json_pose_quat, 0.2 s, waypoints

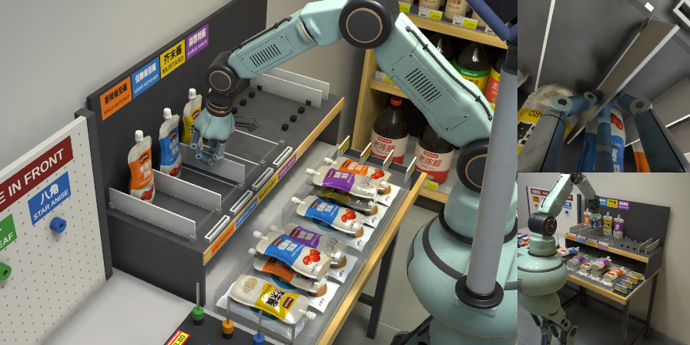R 603 72 226, 18 0 -98, -1 100 -1, 0, tips 0 -9 146, 4 4 146, -6 4 145. Base. Camera -100 1261 1214, 34 -72 -60, -89 -46 4
{"arm": {"position": [0.603, 0.072, 0.226], "rotation": [0.092, -0.006, 0.996, -0.003], "gripper": 0.000, "thumb": [0.000, -0.009, 0.146], "index": [0.004, 0.004, 0.146], "middle": [-0.006, 0.004, 0.145]}, "base": [0.000, 0.000, 0.000]}

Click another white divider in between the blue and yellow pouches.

{"arm": {"position": [0.603, 0.072, 0.215], "gripper": 0.042, "thumb": [0.000, 0.020, 0.124], "index": [-0.028, -0.017, 0.110], "middle": [0.028, -0.017, 0.110]}}
